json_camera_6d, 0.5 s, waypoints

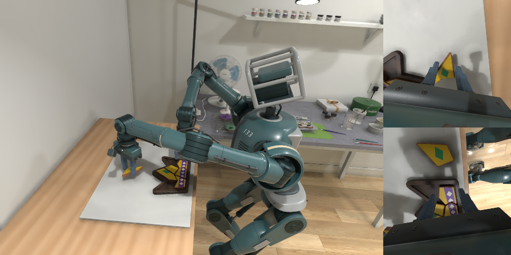R -36 129 1061, -5 87 49, 100 6 0, 54. L -253 169 965, -6 87 49, -80 -34 50, 39. Base. Camera 695, 6 -87 -49
{"right": {"position": [-0.036, 0.129, 1.061], "rotation": [0.027, -0.486, 0.873, 0.998, 0.058, 0.002], "gripper": 0.054}, "left": {"position": [-0.253, 0.169, 0.965], "rotation": [-0.597, 0.361, -0.716, -0.800, -0.336, 0.497], "gripper": 0.039}, "base": [0.000, 0.000, 0.000]}

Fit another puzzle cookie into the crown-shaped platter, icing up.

{"right": {"position": [0.003, 0.024, 1.131], "rotation": [-0.235, -0.484, 0.843, 0.970, -0.069, 0.231], "gripper": 0.054}, "left": {"position": [-0.149, 0.137, 1.030], "rotation": [-0.996, -0.079, 0.034, 0.068, -0.486, 0.871], "gripper": 0.036}, "base": [-0.001, 0.000, 0.000]}
